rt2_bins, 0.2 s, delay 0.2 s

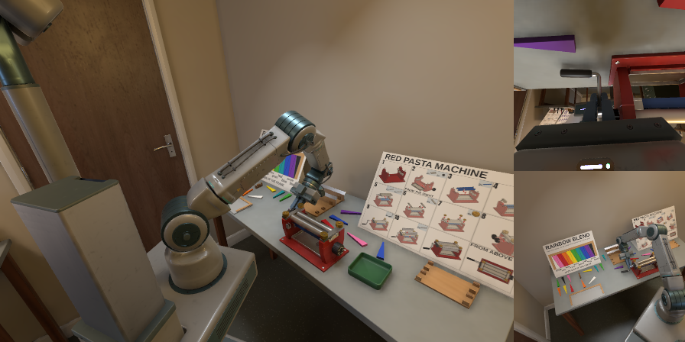R 442 -162 848, -65 42 -63, -50 -86 -5, 7. Base. Camera -310 -414 1371, 82 42 -38, 40 -91 -13

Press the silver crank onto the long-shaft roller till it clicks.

0 130 132 128 128 128 128 254 128 128 128
